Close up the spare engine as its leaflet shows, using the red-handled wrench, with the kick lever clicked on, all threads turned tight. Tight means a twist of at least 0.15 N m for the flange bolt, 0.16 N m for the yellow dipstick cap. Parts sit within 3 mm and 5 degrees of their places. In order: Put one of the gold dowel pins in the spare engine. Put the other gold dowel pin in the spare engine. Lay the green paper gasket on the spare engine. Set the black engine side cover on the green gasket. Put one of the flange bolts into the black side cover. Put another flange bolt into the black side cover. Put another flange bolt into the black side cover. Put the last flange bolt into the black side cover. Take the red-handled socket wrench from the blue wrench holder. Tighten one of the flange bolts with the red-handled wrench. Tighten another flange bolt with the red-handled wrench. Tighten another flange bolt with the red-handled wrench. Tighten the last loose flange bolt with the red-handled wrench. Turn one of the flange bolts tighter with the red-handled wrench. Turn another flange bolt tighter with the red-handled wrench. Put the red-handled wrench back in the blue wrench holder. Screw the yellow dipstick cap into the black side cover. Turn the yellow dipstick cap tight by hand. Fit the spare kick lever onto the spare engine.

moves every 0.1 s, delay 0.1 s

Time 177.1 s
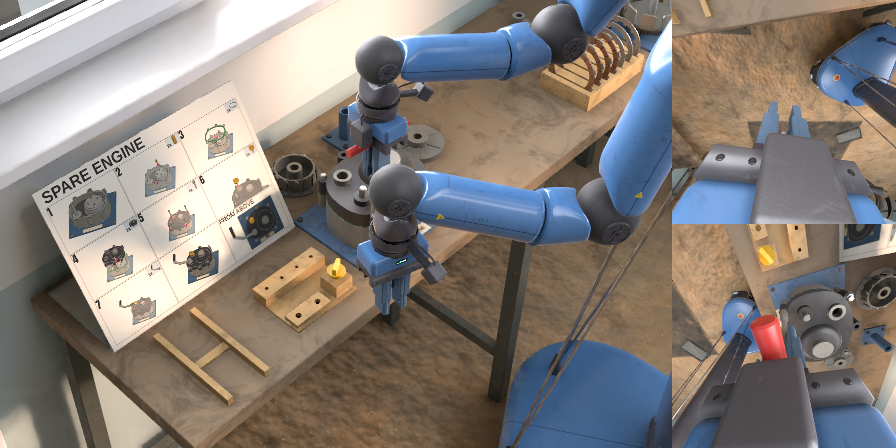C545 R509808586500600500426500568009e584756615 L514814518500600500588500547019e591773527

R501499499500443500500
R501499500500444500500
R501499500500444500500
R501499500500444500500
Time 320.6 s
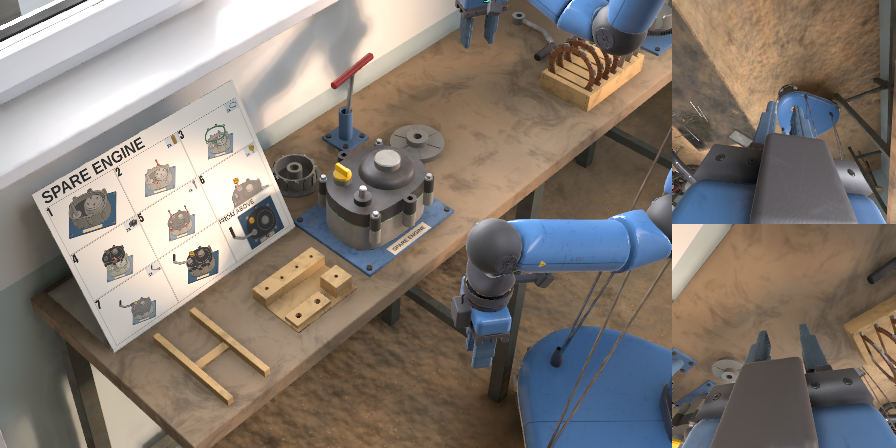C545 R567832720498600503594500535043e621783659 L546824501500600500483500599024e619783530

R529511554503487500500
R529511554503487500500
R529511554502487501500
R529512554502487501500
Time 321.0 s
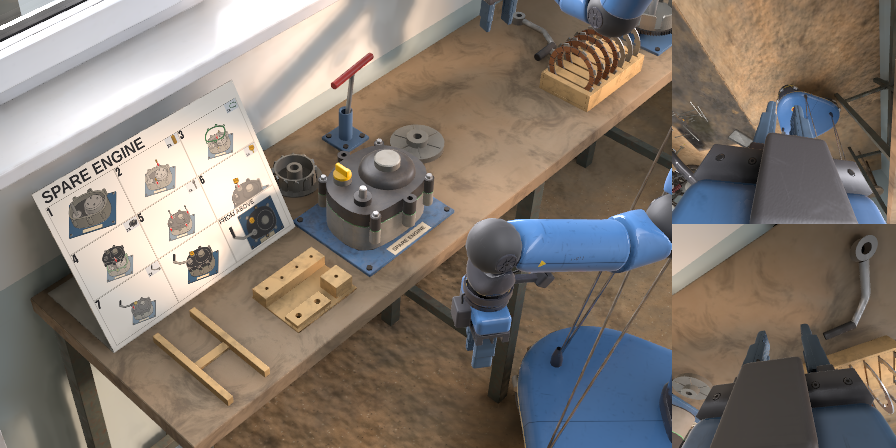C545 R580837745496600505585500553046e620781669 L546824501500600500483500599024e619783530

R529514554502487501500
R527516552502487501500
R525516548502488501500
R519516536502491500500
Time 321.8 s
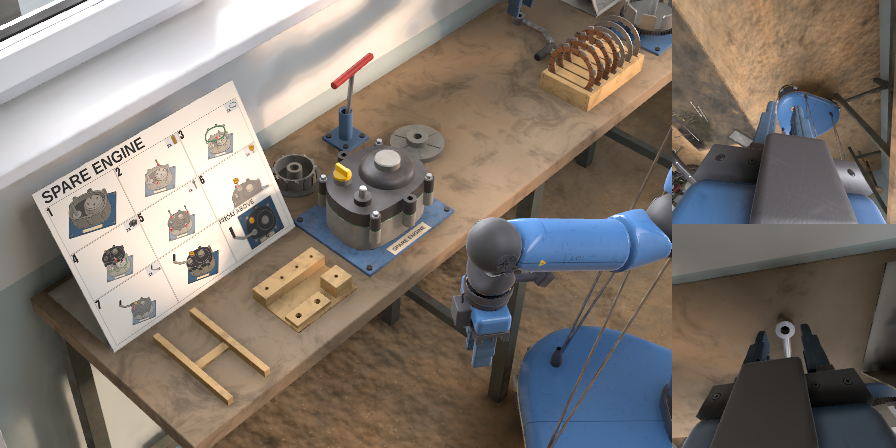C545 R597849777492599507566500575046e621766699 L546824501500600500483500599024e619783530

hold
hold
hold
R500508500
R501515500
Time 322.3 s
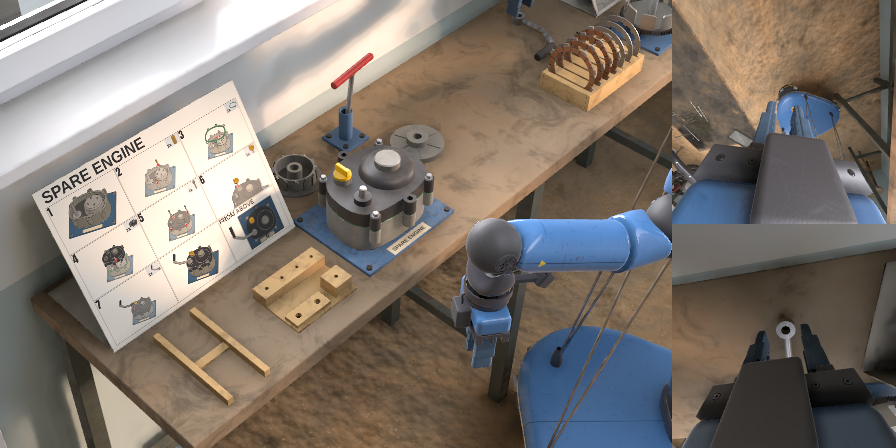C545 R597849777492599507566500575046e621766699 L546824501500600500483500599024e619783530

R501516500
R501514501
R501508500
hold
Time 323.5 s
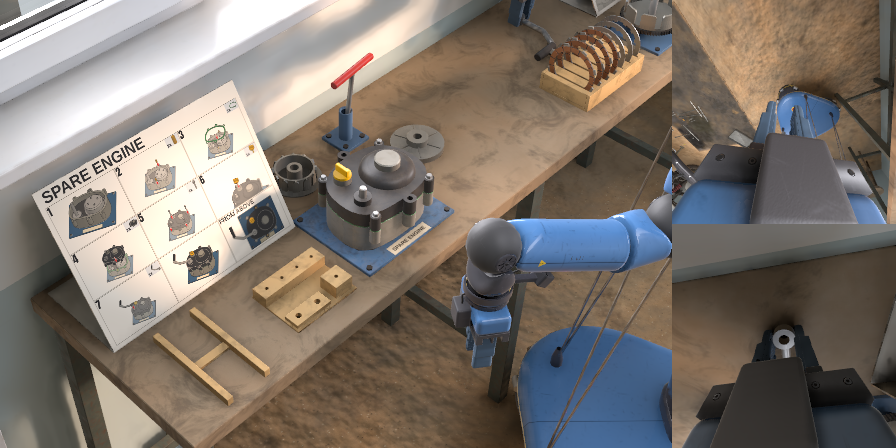C545 R597857777492599507566500575029e620762703 L546824501500600500483500599024e619783530

hold
hold
R500492500
R500484501
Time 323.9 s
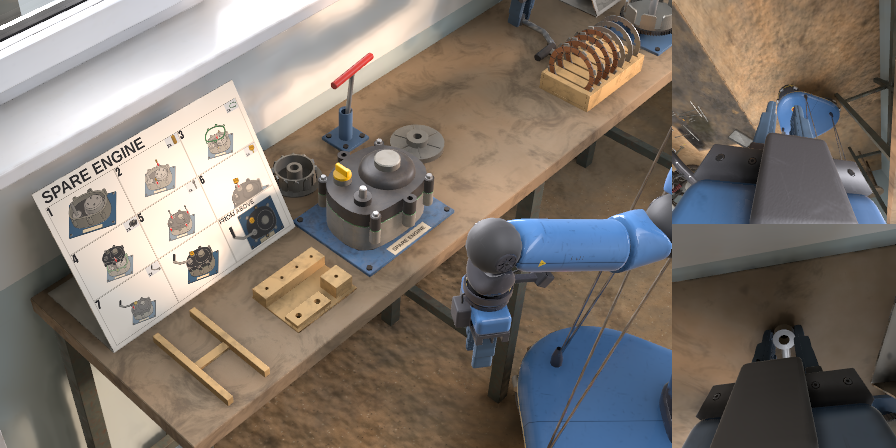C545 R597856777492599507566500575029e620762703 L546824501500600500483500599024e619783530

R500480500
R499478497499501500500
R492477486499504500500
R483479473500508500500
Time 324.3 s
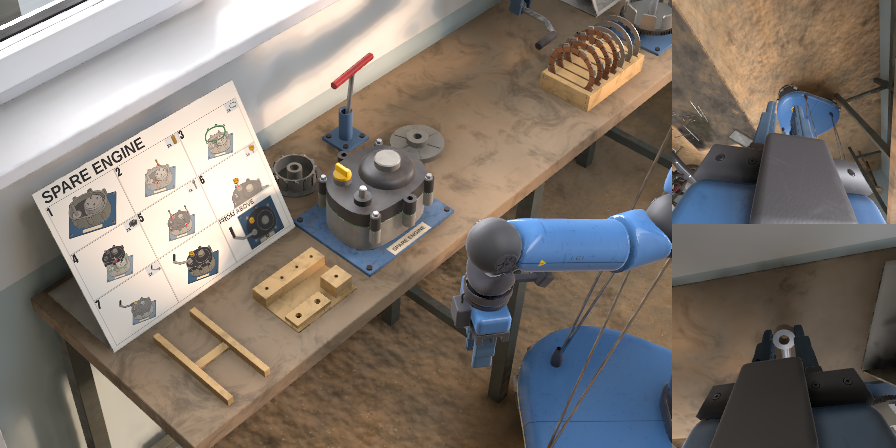C545 R597847776492599507568500574029e621767698 L546824501500600500483500599024e619783530

R477483463500510500500
R473485457499511500500
R471487456499512500500
R471489455499512500500
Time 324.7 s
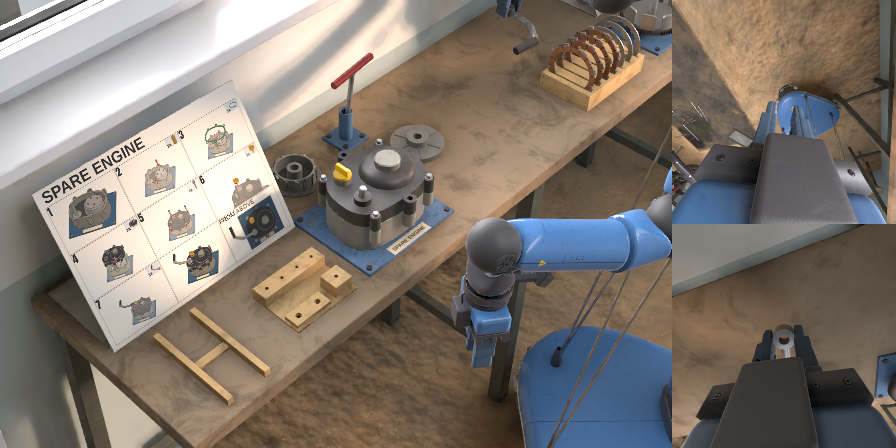C545 R586840759493599509579500562029e620776682 L546824501500600500483500599024e619783530

R472491455499512500500
R472491455499512500500
R471491455499512500500
R471491455499511500500
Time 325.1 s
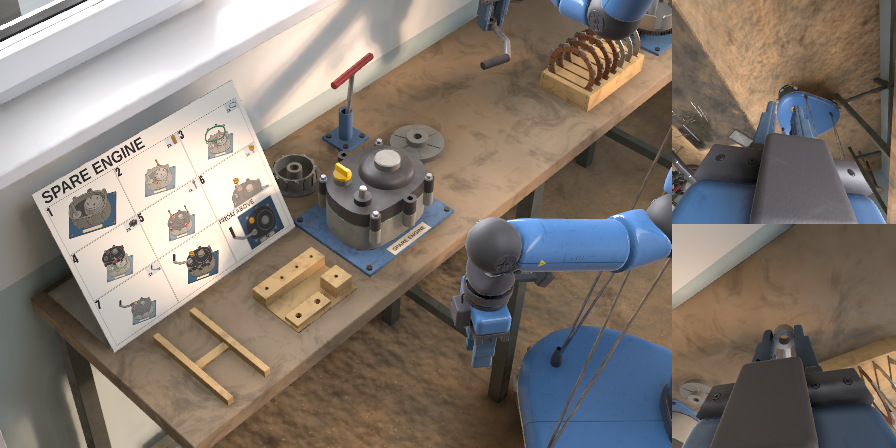C545 R574836739495599510589500546029e620781668 L546824501500600499483501599024e619783530

R471492455500511500500
R471492455499512500500
R472492454499512500500
R472492454499512501500
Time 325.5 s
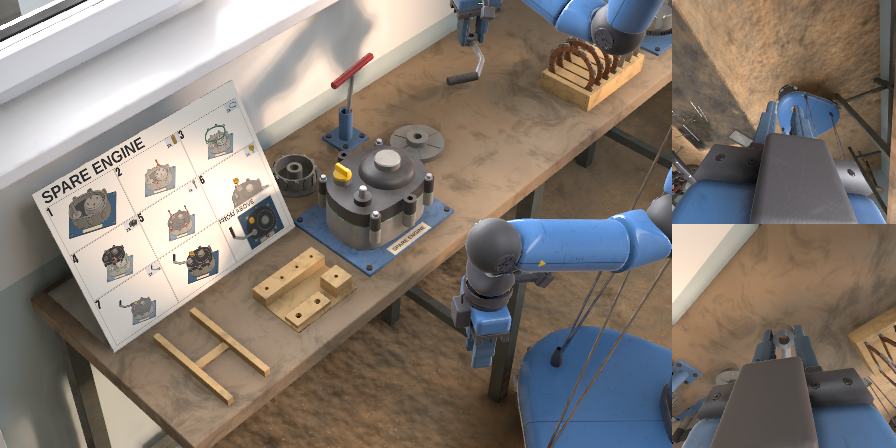C545 R561832718498599511596499529029e621783659 L546824501500600500483500599024e619783530

R473491454499512501500
R473491453499511500500
R473491453499511500500
R474491453499512500500
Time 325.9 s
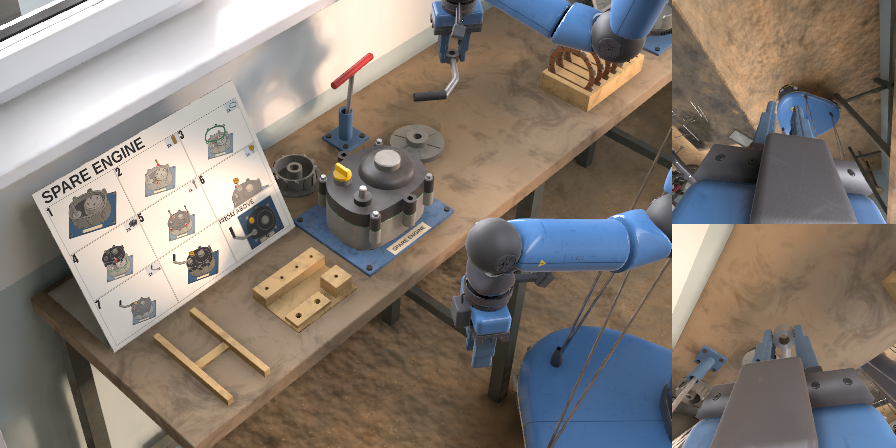C545 R549828697499599512599499511029e620784653 L546824501500600500483500599024e619783530

R474491453499512500500
R474491453499512501500
R475491452499512501500
R475491451499511501500
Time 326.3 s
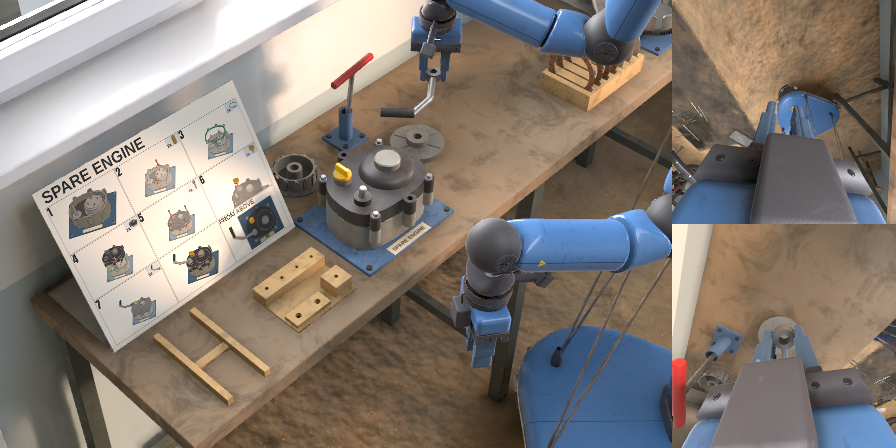C545 R539825676501599512600500492029e615783650 L546824501500600500483500599024e619783530

R475491451499511500500
R476491451498512500500
R476491451498512501500
R477491451499512501500
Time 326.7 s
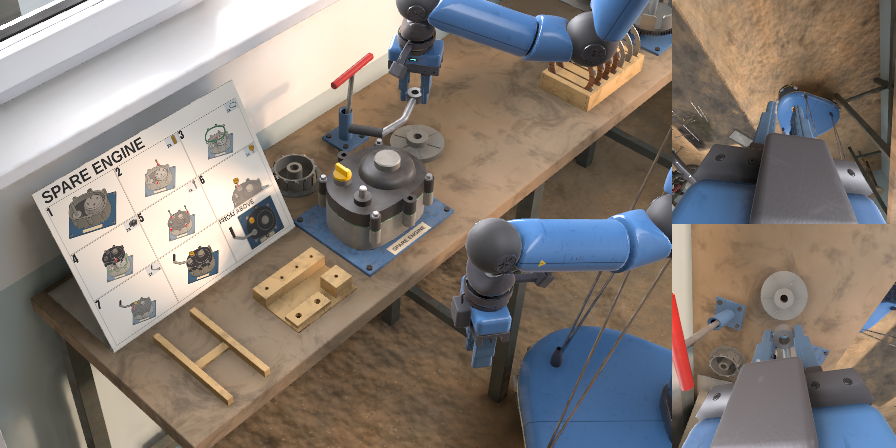C545 R528821654503599511596500473029e606781646 L546824501500600500483500599024e619783530

R478491451499512501500
R478491451499512501500
R478492450499511501500
R479493450499511501500
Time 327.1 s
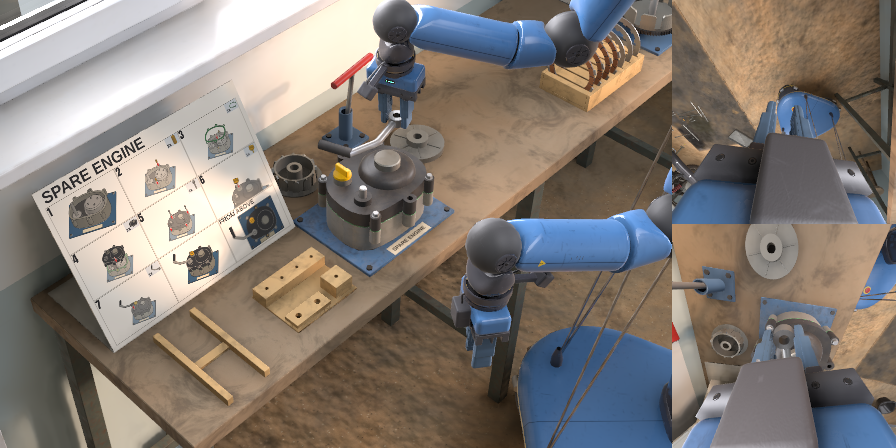C545 R519818632505599510590500456029e595776639 L546824501500600500483500599024e619783530

R479494450499512500500
R478495451499512500500
R478498451499512501500
R480502454499511502500
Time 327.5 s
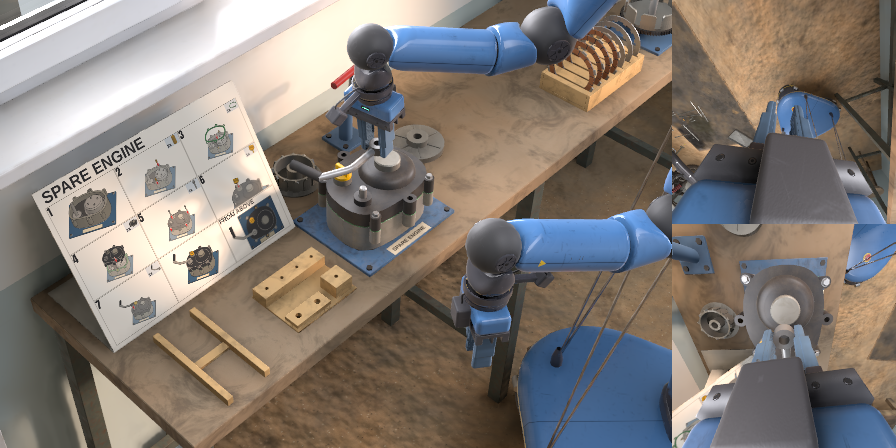C545 R509816610508599509580499440029e582767629 L546824501500600500483500599024e619783530

R485508465499509502500
R491511479499506501500
R496508491499503501500
hold
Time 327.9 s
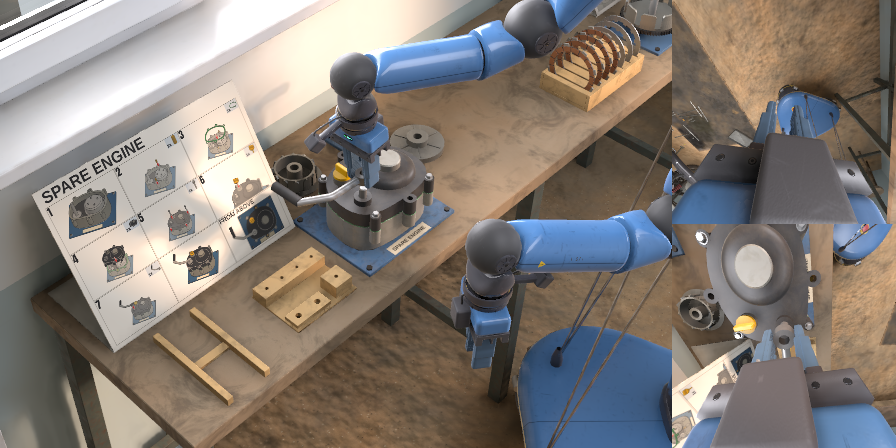C545 R504820596508599508572499431029e574758621 L546824501500600500483500599024e619783530

hold
hold
hold
hold
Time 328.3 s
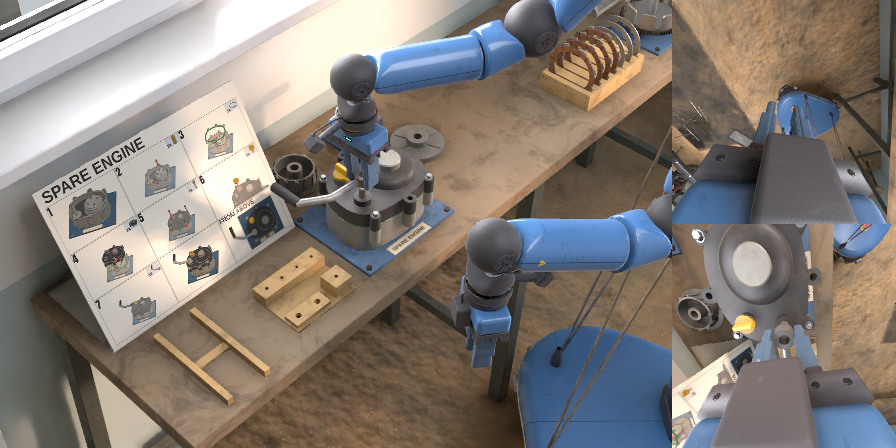C545 R504820596508599507572499431029e574758621 L546824501500600500483500599024e619783530

R500503500500501502500
R500508500
R501510501
R501509501
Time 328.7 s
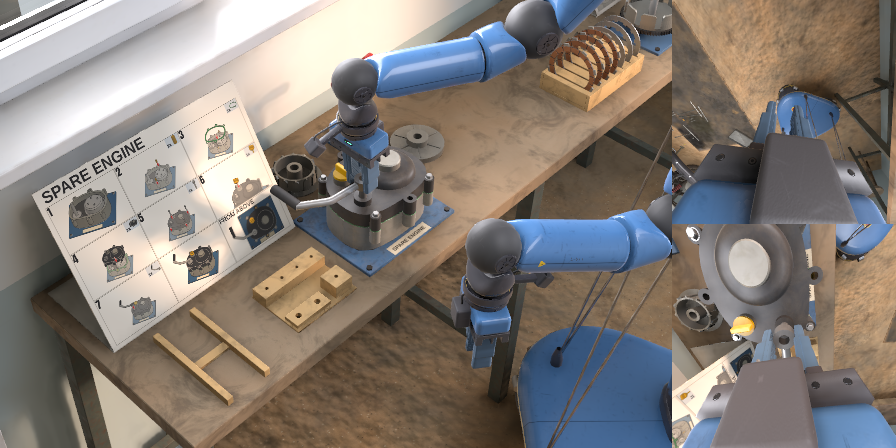C545 R504823596507599508572500430029e574758621 L546824501500600500483500599024e619783530

R500510500
R500512500
R500510500
R501507501
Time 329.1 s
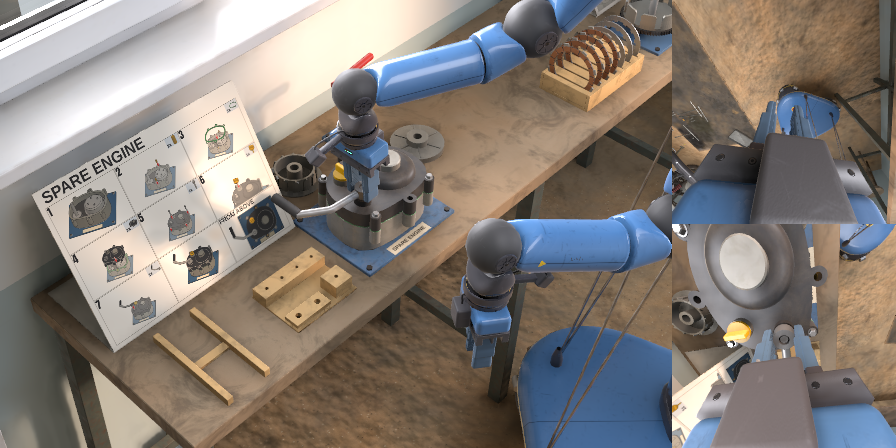C545 R504828596507599508572500430029e574758621 L546824501500600500483500599024e619783530

R502507501
R503509501
R503512502501500499500
R504513502
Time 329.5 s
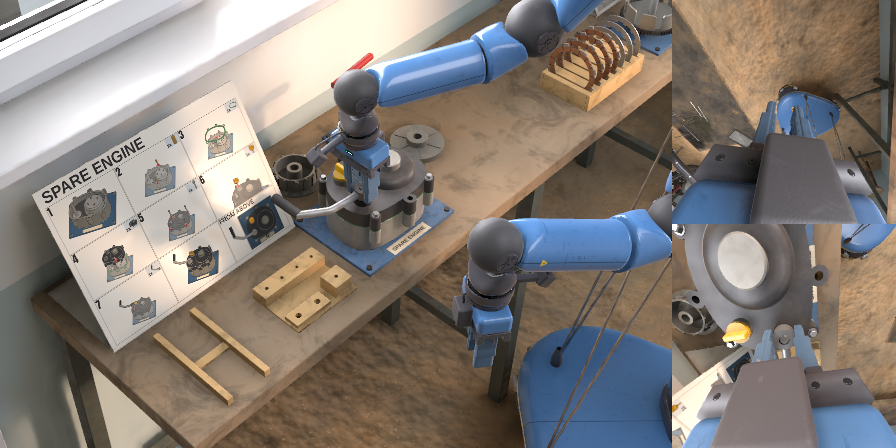C545 R504828596506600507572501430029e574758621 L547824501500600500483500599024e619783530

R504514502500500498500
R504515502
hold
hold
